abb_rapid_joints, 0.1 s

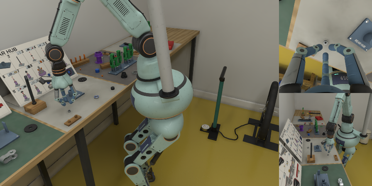R joints -16 21 121 -5 30 143, 372 111 862, -1 0 -100, -53 -84 1, 20, tips 0 -18 147, 16 9 146, -16 9 146. Torso joints 250. Base. Camera 54 1052 1428, -3 -86 -50, -100 6 -4
MoveAbsJ [-15.8,21.4,120.9,-5.3,29.5,142.6], vmax, fine, tool0;
g_MoveTo 20.3;
Set_thumb [0.0,-18.0,146.6];
Set_index [15.9,9.4,146.1];
Set_middle [-15.6,9.2,146.2];
Set_torso [249.6];
Set_base [0.0,0.0,0.0];

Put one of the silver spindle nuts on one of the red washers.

MoveAbsJ [-15.3,25.8,121.4,-5.0,24.5,141.2], vmax, fine, tool0;
g_MoveTo 20.6;
Set_thumb [0.0,-17.9,146.6];
Set_index [15.9,9.5,146.1];
Set_middle [-15.2,8.7,146.4];
Set_base [-0.1,-0.1,0.0];
